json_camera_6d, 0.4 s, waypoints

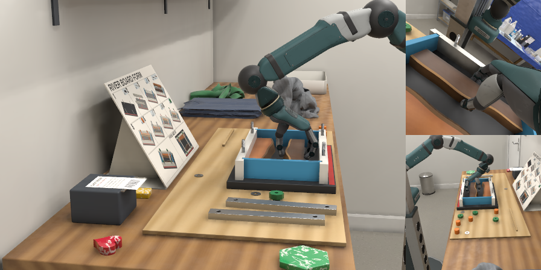R 248 47 1568, 3 92 39, 98 4 -17, 52, tips 15 13 125, 21 80 126, 4 80 126. Base. Camera 462, -1 -97 -23
{"arm": {"position": [0.248, 0.047, 1.568], "rotation": [0.175, -0.387, 0.905, 0.984, 0.044, -0.172], "gripper": 0.052, "thumb": [0.015, 0.013, 0.125], "index": [0.021, 0.080, 0.126], "middle": [0.004, 0.080, 0.126]}, "base": [0.000, 0.000, 0.000]}

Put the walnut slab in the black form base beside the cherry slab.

{"arm": {"position": [0.248, 0.045, 1.566], "rotation": [0.176, -0.387, 0.905, 0.984, 0.044, -0.173], "gripper": 0.060, "thumb": [0.015, 0.009, 0.124], "index": [0.021, 0.084, 0.126], "middle": [0.004, 0.084, 0.126]}, "base": [0.000, 0.000, 0.000]}
